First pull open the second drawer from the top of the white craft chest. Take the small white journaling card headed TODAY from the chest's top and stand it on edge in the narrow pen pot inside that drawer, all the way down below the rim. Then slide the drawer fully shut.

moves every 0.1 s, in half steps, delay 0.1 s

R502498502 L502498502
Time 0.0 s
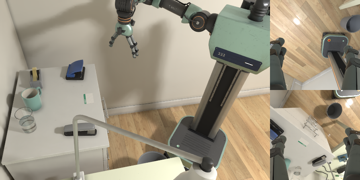C543 R491653485500600500586500449126t500425646i512574647m488574647e520609557 L675685371500600500414500551126t500575645i512426647m488426647e725575406

R502492502 L502492502
R504478502e500480500 L502480500e498482500
R504462502e498468500 L504464500e498464498
R502454502e500454500 L504454500e498454498
R502454504e500452500 L502454502e496454500
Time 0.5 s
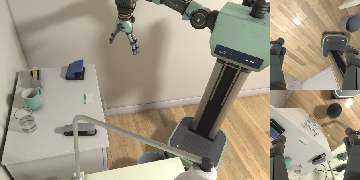C543 R491647485500600500586500449126t500425646i512574647m488574647e521604558 L675679371500600500414500551126t500575645i512426647m488426647e725571406

R504460502e498464500 L502462502e494458497
R502476502e498480500 L502476502e496472498
R502492502
hold
L502498500
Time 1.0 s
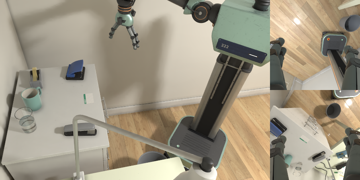C543 R491641485500600500586500449126t500425646i512574647m488574647e520597557 L675673371500600500414500551126t500575645i512426647m488426647e724563406

hold
hold
R500508500498502498500t500508500i500492500m500492500
R498524496497506494500t500512500i500488500m500488500
R493548491493512487500t500511500i500489500m500489500
R489570487492518481500t500509499i500490499m500490499
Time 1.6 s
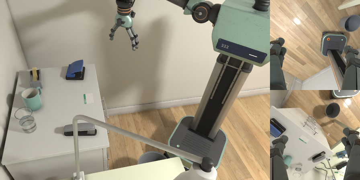C543 R490645484504600498584496446113t500434646i512564647m488564647e519601557 L675673371500600500414500551126t500575645i512426647m488426647e724562406

R486588482488522479500t500507500i500489500m500489500
R486596480486526480500t500506500i500489500m500489500
R488602479482528482500t500506500i500488500m500488500e495544493
R488604481480530482500t500507500i500489500m500489500e496536498
R490602483478530483500t500507500i500489500m500489500e500552502
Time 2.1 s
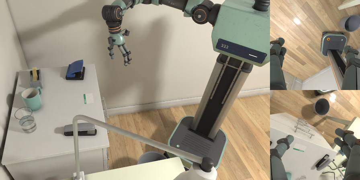C543 R486670478521596483567473431086t500445646i512548647m488548647e517610555 L675673371500600500414500551126t500575645i512426647m488426647e725563406

R492604485476532485500t500508500i500488500m500488500e504562504
R494600485475534487500t500508500i500488500m500488500e507538511
R493596489473534489500t500509500i500488500m500488500
R497596492471536491500t500509500i500488500m500488500
R499598492469540492500t500509500i500493500m500493500
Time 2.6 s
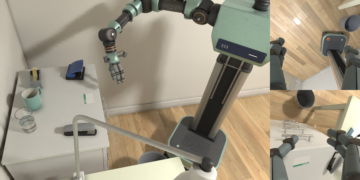C543 R484698473524586454538448424058t500456646i512532647m488532647e520625558 L675673371500600500414500551126t500575645i512426647m488426647e725563406

R500596496470542495500t500512500i500494500m500494500
R502590498470542495500t500512500i500496500m500496500
R504588500470544497500t500512500
R506584503472546497500t500506498i500493498m500493498
R508578503476548499500t500503500i500499500m500499500
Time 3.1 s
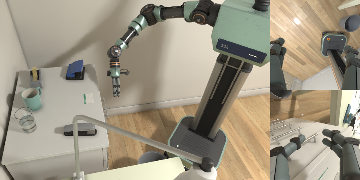C543 R483724471504568427506426433034t500473646i512524647m488524647e532648564 L675672371500600500414500551126t500575645i512426647m488426647e725563406

R508574503478550501500t500502500
R508570501482550502500
R508566501486550500500
R506562501488550501500
R504560498492552501500
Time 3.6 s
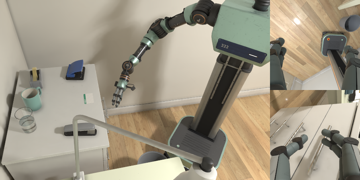C543 R484743471468554422478416451030t500476646i512522647m488522647e551669563 L675672371500600500414500551126t500575645i512426647m488426647e724562406

R502556496496552502500
R500556496498552500500
R494550495502552496500
R491550495505554493500
R489548495507552491500
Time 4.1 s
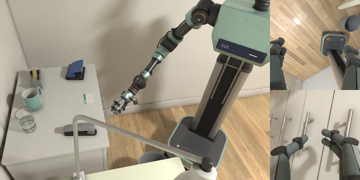C543 R483759470435553445457415469030t500476646i512522647m488522647e566684549 L675673371500600500414500551126t500575645i512426647m488426647e724562406

R485540492509548491500
R485530490509540489500
R485520492509534489500
R488512497507524493500
R492508497505514494500
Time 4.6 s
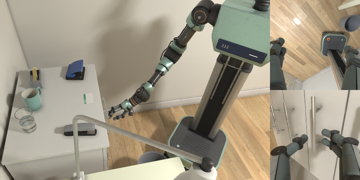C543 R479768469425562475441421482030t500476646i512522647m488523647e567689534 L675673371500600500414500551126t500575645i512426647m488426647e724562406

R496502502502506496500
R500498502
hold
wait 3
R500498502
R500496502
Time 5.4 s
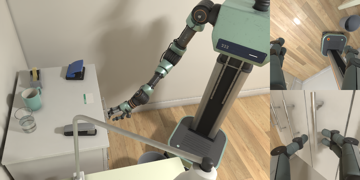C543 R478769469426564481438423484030t500476646i512523647m488523647e566689530 L675673371500600500414500551126t500575645i512426647m488426647e725563406

hold
R500498502
hold
hold
R496502498
R489508495
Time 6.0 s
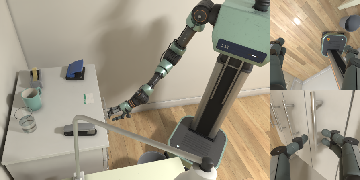C543 R477769469426564481438423484030t500476646i512523647m488523647e566689530 L675673371500600500414500551126t500575645i512426647m488426647e724563406

R479518490
R473524487
R472526485
R471524487t500503500i500497500m500497500
R479518490t500505500i500495500m500495500
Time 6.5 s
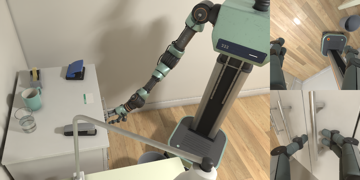C543 R470775465426564481438423484029t500476646i512522647m488522647e560687517 L675673371500600500414500551126t500575645i512426647m488426647e724563406

R489512495t500505500i500494500m500494500
R496504498t500505500i500494500m500494500
R498500500t500505500i500494500m500494500
Rt500505500i500494500m500494500
Rt500505500i500494500m500494500
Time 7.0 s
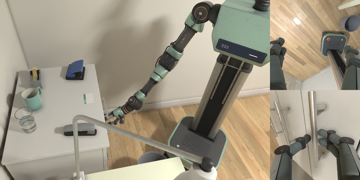C543 R468777464426564481438423484013t500484646i512514647m488514647e557686512 L675673371500600500414500551126t500575645i512426647m488426647e725563406

Rt500505500i500494500m500494500
Rt500505500i500494500m500494500
Rt500505500i500494500m500494500
Rt500505500
Rt500508496i500494497m500494497
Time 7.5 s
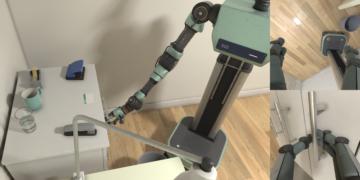C543 R468777464426564481438423484000t500490646i512507647m488507647e557686512 L675673371500600500414500551126t500575645i512426647m488426647e725563406

Rt500518490i500486492m500486492
Rt500526482i500479487m500479487
hold
R506492503t500525485m500481490
R511490505t500523486i500482490
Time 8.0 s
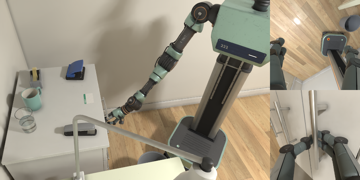C543 R468778464426565481437424484000t500494643i512503645m488503645e557686512 L674673371500600500414500551126t500575645i512426647m488426647e725563406

R517490506
R525490507i500481490m500481490
R531490510
R537490510
R551490514
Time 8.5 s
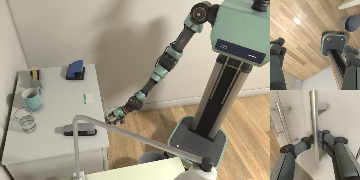C543 R470778464426565481437424484000t500495644i512504646m488504646e559687515 L673672371500600500414500551126t500575645i512426647m488426647e725563406

R566490518
R586490524
R596490525
R602490528
R603492528
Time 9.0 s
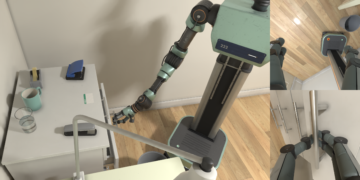C543 R488778469426565481437424484000t500495644i512504646m488504646e573691528 L674672371500600500414500551126t500575645i512426647m488426647e725563406

R603492528
R605492528
R607492530
R603490530
R600492527
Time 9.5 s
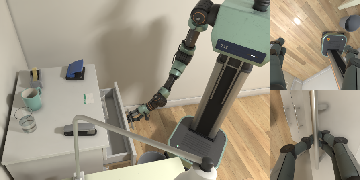C543 R509778474426564481438424484000t500495644i512504646m488504646e586692537 L674672371500600500414500551126t500575645i512426647m488426647e725563406

R592492527
R580492523
R568492520
R553492516
R539492512
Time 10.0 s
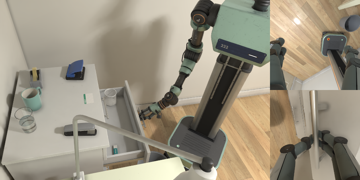C543 R526778478426564481438423484000t500495644i512504646m488504646e601690542 L674673371500600500414500551126t500575645i512426647m488426647e725563406

R525492511
R519492508
hold
hold
R502496502
hold
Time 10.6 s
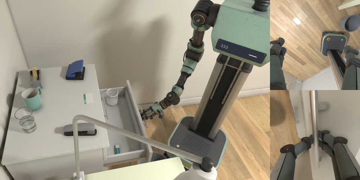C543 R528779479426564481438424484000t500496643i512502645m488502645e603689542 L674673371500600500414500551126t500575645i512426647m488426647e725563406

R506494503
Rt500523486
hold
R502498502
hold
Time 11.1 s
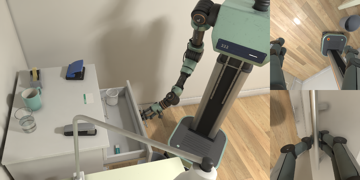C543 R527779479426564481438424484000t500497643i512501645m488501645e602690542 L675673371500600500414500551126t500575645i512426647m488426647e725562406

Ri500482489m500482489
Rt500520486i500483490m500483490
R500498502
hold
Ri500484490m500484490
Rt500518486
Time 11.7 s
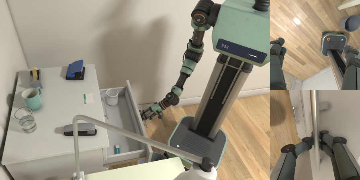C543 R527779479426564481438423484000t500498642i512501644m488501645e602690542 L675673371500600500414500551126t500575645i512426647m488426647e724562406

Rt500511493i500492495m500493495
Rt500497500i500503501m500503501
Rt500487503i500513503m500513503
Rt500478503i500521503m500521503
Ri500521502m500521502
Rt500488501i500513501m500513501
Rt500496500i500506500m500506500
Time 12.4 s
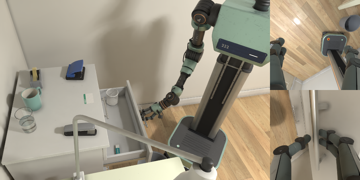C543 R527779479426564481438423484026t500477645i512521647m488520647e602690542 L675673371500600500414500551126t500575645i512426647m488426647e724562406

Ri500501500m500501500
R504496502t500495500i500506499m500506499
R517482510501500494500t500487501i500514500m500514500
R530466516503500488500t500480501i500521500m500521500
R530452520504500482500t500484500
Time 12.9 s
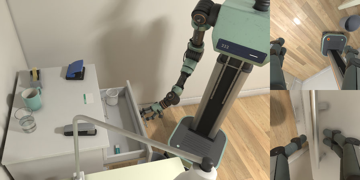C543 R529778480427566481436425484040t500470645i512528647m488528647e603689543 L675673371500600500414500551126t500575645i512426647m488426647e724562406

R522442517504502478500t500491500i500509499m500509499
R507434509504504484500
R492424501503508494500
R480410496500512502500
R474402495500514504500
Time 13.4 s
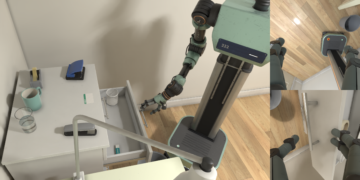C543 R532759482436575487426434484071t500455646i512544646m488543646e607684554 L675673371500600500414500551126t500575645i512426647m488426647e724562406

R463402492500514502500
R449408486500514502500
R436420483500514500500
R424426479498516498500
R414436478498514496500
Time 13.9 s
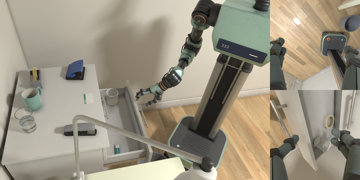C543 R519735479434575495425434495071t500455646i512544646m488544646e590687552 L675673371500600500414500551126t500575645i512426647m488426647e724562406

R410446478501514494500
R408452477501514494500
R406452475501512494500
R406454475499512492500
R406454473499512492500
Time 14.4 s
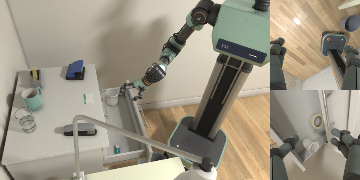C543 R494721472438579503422438504071t500455646i512544646m488544646e558683542 L675673371500600500414500551126t500575645i512426647m488426647e725563406

R412462476501512494500
R416470478500510496500
R416480478498508498500
R420492479498508498500
R428500482500506500500
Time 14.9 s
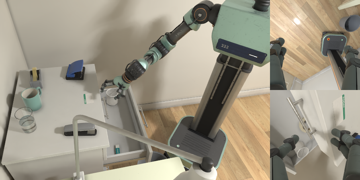C543 R470714465443582508419442512071t500455646i512544646m488544646e543678526 L675673371500600500414500551126t500575645i512426647m488426647e725563406

R443506485500504502500
R461506491
R476502495500502500500
hold
R500498500
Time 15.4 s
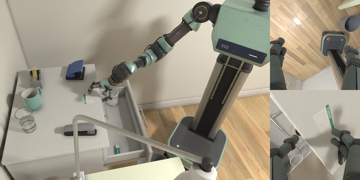C543 R458715462444582511419443515071t500455646i512544646m488544646e539676519 L675673371500600500414500551126t500575645i512426647m488426647e725563406

hold
hold
R500500502
R500510504
R500520504
R500524504
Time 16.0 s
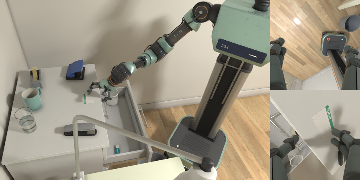C543 R458717462444582511419443515071t500455646i512544646m488544646e540676518 L675673371500600500414500551126t500575645i512426647m488426647e725563406

R500520504
R500512502
R502506502
R502502500
R502502500500498500500
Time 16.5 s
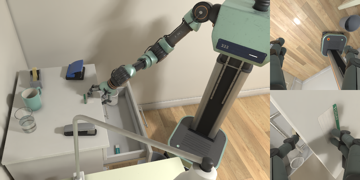C543 R458721463444582511420443515071t500455646i512544646m488544646e541677518 L675673371500600500414500551126t500575645i512426647m488426647e725563406

R504502498500492500500
R508502499500486500500
R515502496498474500500
R517502492498466500500
R517500490500462500500
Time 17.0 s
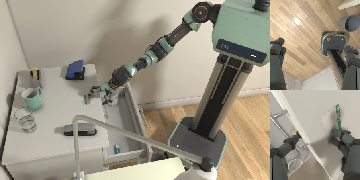C543 R460722461443582502418442504072t500455646i512545646m488544646e542677524 L675673371500600500414500551126t500575645i512426647m488426647e725563406

R515500490500462500500
R513502489500462500500
R514502487500462500500i500499501
R513502489500462500500i500498501m500499501
R513500489500462498500
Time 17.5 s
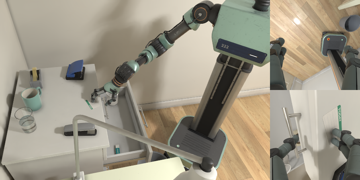C543 R464722457445581482423442475073t500455646i512546647m488545646e541675534 L675673371500600500414500551126t500575645i512426647m488426647e725563406

R511502489500462498500m500498501
R510502487500462498500i500496500
R510502487500462498500m500497500
R507502489500462498500i500495500
R508502487500462498500
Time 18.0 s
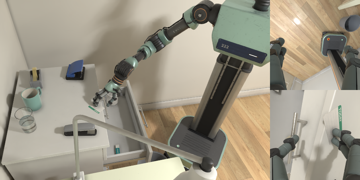C543 R466722453453581466435442451073t500455646i512546647m488545647e539672539 L675673371500600500414500551126t500575645i512426647m488426647e724563406

R506502487500464498500m500497500
R503504488500468498500
R503502492500476500500m500497500
R502502496502488498500
R500502500502496498500i500496499
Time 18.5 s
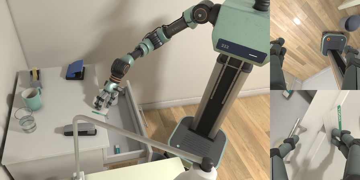C543 R468722449465581453452441435072t500455646i512544647m488544647e536670540 L675673371500600500414500551126t500575645i512426647m488426647e724563406

hold
hold
hold
hold
hold
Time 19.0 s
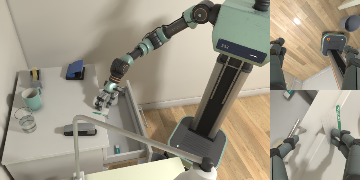C543 R468722449466581452454442433071t500455646i512543646m488544647e536669540 L675673371500600500414500551126t500575645i512426647m488426647e725563406

hold
Ri500498501
hold
R502498504
R502488504
R500484502500504500500t500501500
R502488498499508506500t500505500i500497500m500497500
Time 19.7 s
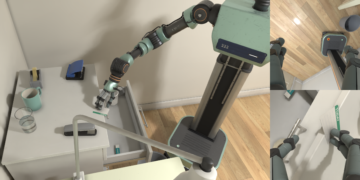C543 R468720449466581453453442434070t500455646i512542647m488542647e536669541 L675673371500600500414500551126t500575645i512426647m488426647e725563406

R507496495497516512500t500508499i500495499m500495499
R509498489494526517500t500504500i500497500m500497500
R512498487491532523500t500503500i500497500m500497500
R512496485491534527500t500502500i500498500m500498500
R512496483491536529500t500505500i500495500m500495500
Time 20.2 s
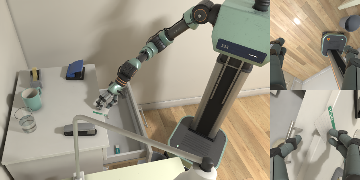C543 R470720446443571459450430449059t500461645i512537647m488538646e545677538 L675672371500600500414500551126t500575645i512426647m488426647e725563406

R510498483491538529500m500495500
R510498483491538529500i500497500m500497500
R510498485491538529500t500502500i500498500m500498500
R510498485491538529500t500505500i500495500m500495500
R510498485493536529500
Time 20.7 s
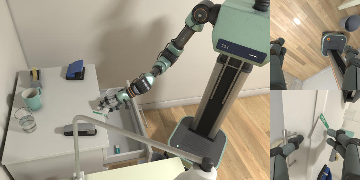C543 R471719442418552477455416471051t500466645i512533647m488534646e560687526 L675673371500600500414500551126t500575645i512426647m488426647e724562406

R508498485493536529500t500505500i500495500m500495500
R508498483491538529500t500505500i500495500m500495500
R508496483491536529500t500505500i500495500m500495500
R508498483491536527500t500505500i500495500m500495500
R508498485491536527500t500505500i500495500m500495500
